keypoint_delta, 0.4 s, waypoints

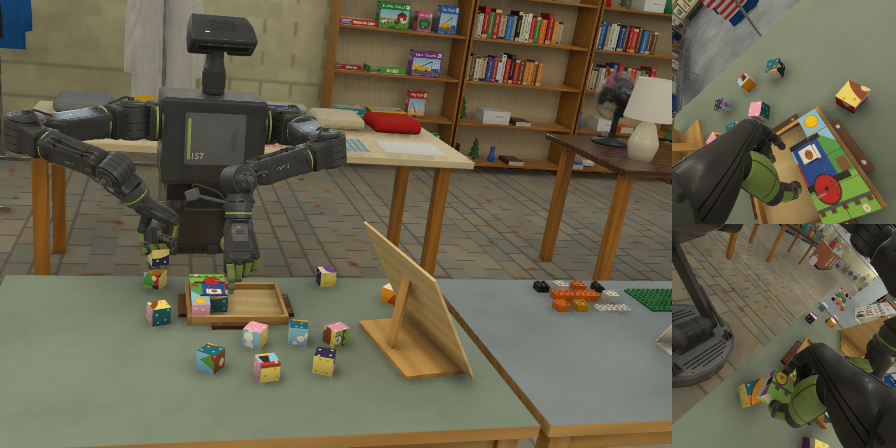R -342 640 1551, 0 100 0, 89 1 46, 22, tips 15 20 124, 15 71 125, 7 43 69, -10 41 61, -21 40 55. L -168 664 1477, -9 95 29, -28 -30 91, 34, tips 15 -13 125, 15 -81 126, 6 -43 74, -10 -40 66, -21 -39 60. Base. Camera 742, 4 33 94, 99 -11 0

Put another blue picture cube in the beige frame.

R555500500509500519491500476t500505499i500496500m500500500r500500500l500500500 L592485556473507478506503482t500500500i500500500m500500500r500500500l500500501 B500500500
